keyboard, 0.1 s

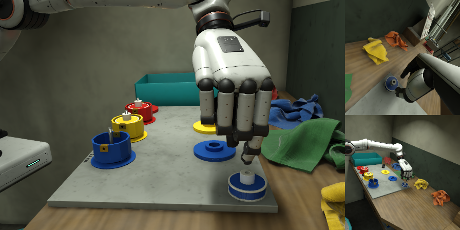R 104 193 421, -3 100 0, 17 1 -99, 21, tips 21 37 176, 22 97 178, 9 61 105, -14 57 94, -31 55 85. Base. Camera 1095, -2 30 95, 100 5 0

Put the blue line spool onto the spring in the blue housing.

> d3 f2 s2 q1 x1
